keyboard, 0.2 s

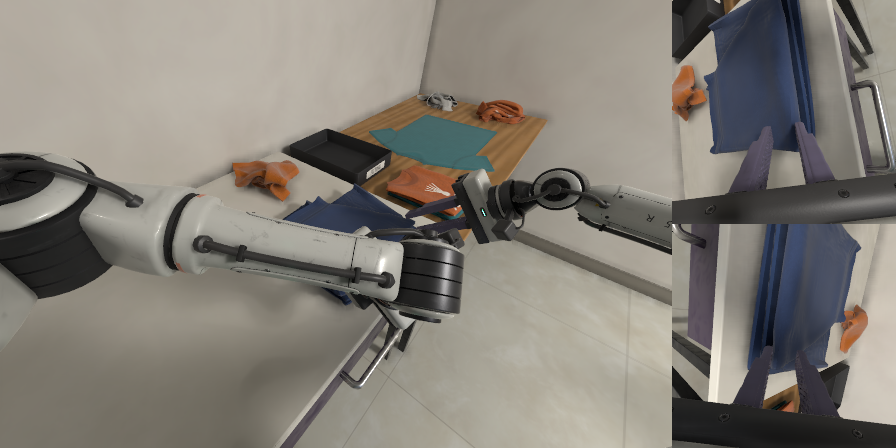R 181 397 458, -62 64 44, -49 -76 42, 32. L 28 393 304, -20 77 61, 62 58 -53, 32. Base. Head -14 41. Camera 1293, 0 66 75, 100 0 0

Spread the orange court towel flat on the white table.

R> d6 r11 s3 k2 l2 L> d1 r11 s5 k2 l3
